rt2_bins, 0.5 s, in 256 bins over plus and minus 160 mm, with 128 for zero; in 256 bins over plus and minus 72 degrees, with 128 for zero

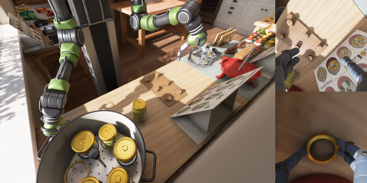R 341 -463 20, 0 0 -100, -46 89 0, 65, tips 0 -39 145, 12 42 147, -12 42 146. L 479 275 242, 0 0 -100, 83 56 0, 100, tips 0 59 145, 12 -58 147, -12 -58 147. Base. Camera 787 -332 641, -54 41 -73, 62 79 -2

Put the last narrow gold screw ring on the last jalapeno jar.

0 129 128 204 128 128 130 154 128 128 128 128 128 128 128 128 128 128 128 128 128 128 128 53 128 128 128 128 128 128 128 128 128 128 128 128
